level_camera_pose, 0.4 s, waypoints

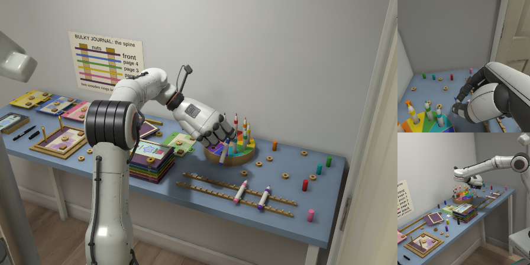R 84 679 1087, 52 81 26, 59 -12 -80, 0, tips 30 54 177, 31 82 177, 8 57 90, -14 54 84, -31 53 78. Base. Camera 811, 0 52 86, 100 0 0
R521670522552581526559488420000t500500500i500500500m500500500r500500500l500500500 B500500500

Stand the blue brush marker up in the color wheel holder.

R518665534576551539545501411000t501507498i499494498m500499501l501500500
